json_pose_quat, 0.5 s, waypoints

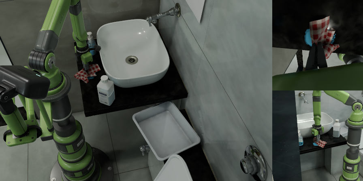R 157 270 728, 0 0 -100, 37 -93 0, 4. Camera 173 -875 1847, 14 63 -76, 97 -23 -1
{"arm": {"position": [0.157, 0.270, 0.728], "rotation": [0.002, 0.982, 0.188, -0.002], "gripper": 0.004}}

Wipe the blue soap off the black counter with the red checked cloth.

{"arm": {"position": [0.158, 0.286, 0.702], "rotation": [0.001, 0.982, 0.188, -0.001], "gripper": 0.006}}
